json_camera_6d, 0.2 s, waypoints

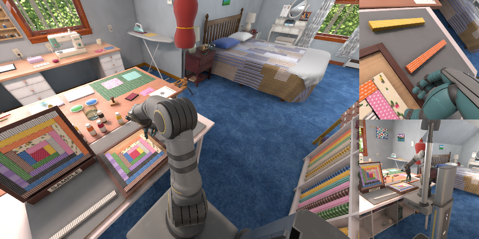R -169 93 768, -18 86 48, 54 -32 77, 28, tips 13 19 104, 20 60 105, 6 60 105. Base. Camera 670, 0 -72 -70
{"arm": {"position": [-0.169, 0.093, 0.768], "rotation": [-0.821, -0.397, 0.410, 0.543, -0.323, 0.775], "gripper": 0.028, "thumb": [0.013, 0.019, 0.104], "index": [0.020, 0.060, 0.105], "middle": [0.006, 0.060, 0.105]}, "base": [0.000, 0.000, 0.000]}

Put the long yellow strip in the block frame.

{"arm": {"position": [-0.174, 0.070, 0.787], "rotation": [-0.911, -0.289, 0.293, 0.396, -0.421, 0.816], "gripper": 0.028, "thumb": [0.013, 0.019, 0.104], "index": [0.020, 0.060, 0.105], "middle": [0.006, 0.060, 0.105]}, "base": [0.000, 0.000, 0.000]}
